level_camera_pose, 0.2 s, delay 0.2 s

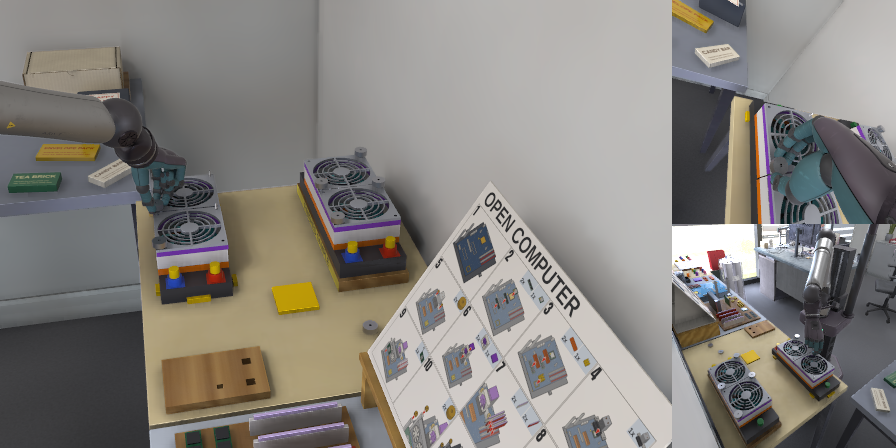R -306 749 1223, -1 100 -1, 31 1 95, 17, tips 14 30 124, 23 63 125, 6 62 125, -10 42 56, -22 41 51. Base. Camera 848, 1 54 84, 100 -2 0
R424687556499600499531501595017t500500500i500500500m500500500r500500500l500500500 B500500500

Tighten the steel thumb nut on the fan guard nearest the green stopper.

R423687556500600500578500563002t503510497i499494499m500496499
